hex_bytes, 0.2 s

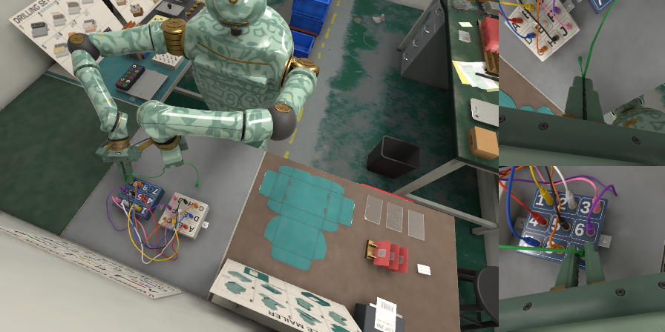R -398 794 340, 3 79 -61, -100 -2 -8, 11. L -183 637 331, 0 100 1, -32 0 95, 2. Base. Camera 875, 5 89 45, 100 -6 0

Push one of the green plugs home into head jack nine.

7FA7FE80B8107FF80CFFC800800800800800800FFF800800800
